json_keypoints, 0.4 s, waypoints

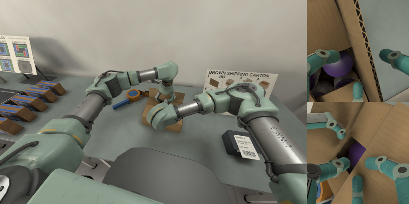R 509 51 129, 77 -1 -64, -64 1 -77, 27, tips 0 -22 147, 19 10 146, -18 10 146. L 613 73 127, 25 7 -96, 94 23 26, 66, tips 0 45 146, 34 -19 146, -34 -20 146. Base. Head 14 45. Camera 104 21 594, 68 17 -71, 25 -97 0
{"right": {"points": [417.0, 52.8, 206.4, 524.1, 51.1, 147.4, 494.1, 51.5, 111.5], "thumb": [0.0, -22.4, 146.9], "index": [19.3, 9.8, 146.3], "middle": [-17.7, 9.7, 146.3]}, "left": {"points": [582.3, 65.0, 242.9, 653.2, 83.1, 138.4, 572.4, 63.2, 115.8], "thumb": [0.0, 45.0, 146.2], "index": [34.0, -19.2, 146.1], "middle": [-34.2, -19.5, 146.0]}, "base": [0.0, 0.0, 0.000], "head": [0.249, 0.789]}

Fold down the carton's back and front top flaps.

{"right": {"points": [421.9, 52.3, 184.8, 530.2, 50.7, 127.3, 497.6, 51.2, 88.3], "thumb": [0.0, -22.2, 146.9], "index": [19.2, 13.0, 147.0], "middle": [-20.8, 12.3, 147.8]}, "left": {"points": [584.0, 64.7, 266.6, 668.6, 86.0, 166.1, 560.7, 59.4, 135.7], "thumb": [0.0, 56.0, 147.2], "index": [48.0, -28.2, 147.0], "middle": [-48.2, -27.5, 147.0]}, "base": [0.1, -0.1, 0.000]}
